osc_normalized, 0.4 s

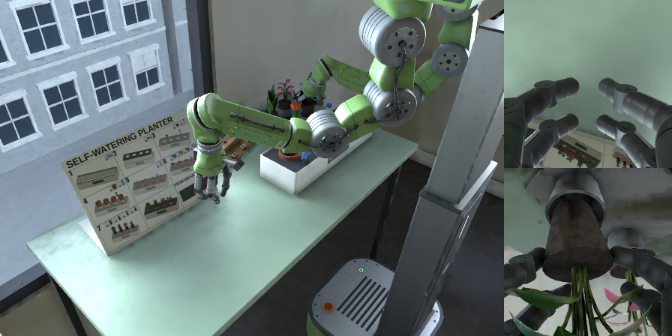R 578 -213 906, 50 -28 -82, 50 87 1, 50, tips 18 -41 146, 18 25 145, -18 38 146, -18 -19 143. L 344 519 1000, -1 0 -100, -28 96 0, 16, tips 19 16 147, 18 -16 146, -18 -16 147, -18 16 146. Base. Camera -309 1069 1744, 54 -58 -61, -73 -68 0

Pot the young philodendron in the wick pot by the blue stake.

[-0.110, 0.122, 0.409, 0.004, 0.023, 0.134, 0.45, 0.000, 0.000, 0.000, 0.000, 0.000, 0.000, 0.000, 0.000, 0.000, 0.000, 0.006, -0.001, 0.000, 0.000, 0.000, 0.000, 0.000, 0.000, 0.75, 0.000, 0.000, 0.000, 0.000, 0.000, 0.000, 0.000, 0.000, 0.000, 0.000, 0.000, 0.000, 0.000, 0.000, 0.000]
